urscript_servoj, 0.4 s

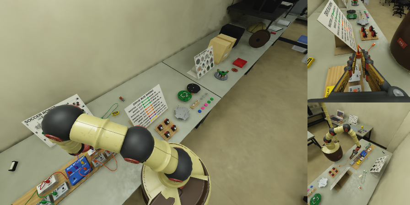R joints -35 44 19 97 -39 69 -18, 457 98 213, -12 -81 -58, -99 12 3, 15. Torso joints 353. Base. Camera 33 145 1076, 44 -42 -79, -69 -72 1
servoj([-0.6102, 0.7692, 0.3247, 1.6966, -0.6884, 1.2082, -0.3094])
rq_move(227)
set_torso([0.353])
set_base([0.000, 0.000, 0.0000])

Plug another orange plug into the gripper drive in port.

servoj([-0.6407, 0.9520, 0.3353, 1.5333, -0.7298, 1.1628, -0.3004])
rq_move(255)
set_base([0.000, 0.000, 0.0002])
